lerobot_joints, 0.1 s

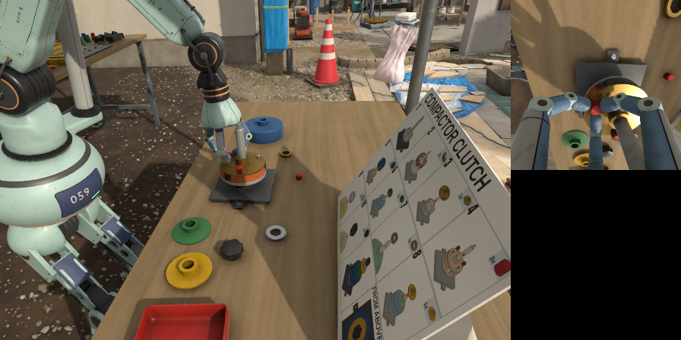R joints -16 22 107 -9 36 34, 457 125 73, 10 -2 -99, 97 -20 10, 16, tips 0 -17 133, 13 8 132, -14 8 133. Torso joints 216. Base. Camera 838 -500 480, -38 76 -52, 91 41 -6
{"j1.pos": -16.1, "j2.pos": 22.1, "j3.pos": 107.0, "j4.pos": -9.1, "j5.pos": 36.4, "j6.pos": 34.4, "grip.pos": 11, "thumb_x.pos": 0.0, "thumb_y.pos": -17.1, "thumb_z.pos": 132.6, "index_x.pos": 13.4, "index_y.pos": 7.9, "index_z.pos": 132.5, "middle_x.pos": -13.7, "middle_y.pos": 7.6, "middle_z.pos": 132.6, "t1.pos": 215.6, "forward.pos": 0.0, "left.pos": 0.0, "turn_left.pos": 0.0}

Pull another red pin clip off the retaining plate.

{"j1.pos": -16.0, "j2.pos": 22.1, "j3.pos": 106.9, "j4.pos": -9.0, "j5.pos": 36.5, "j6.pos": 34.3, "grip.pos": 6, "thumb_x.pos": 0.0, "thumb_y.pos": -12.6, "thumb_z.pos": 132.6, "index_x.pos": 11.6, "index_y.pos": 6.2, "index_z.pos": 132.6, "middle_x.pos": -8.7, "middle_y.pos": 5.3, "middle_z.pos": 132.6, "t1.pos": 215.6, "forward.pos": 0.0, "left.pos": 0.0, "turn_left.pos": 0.0}
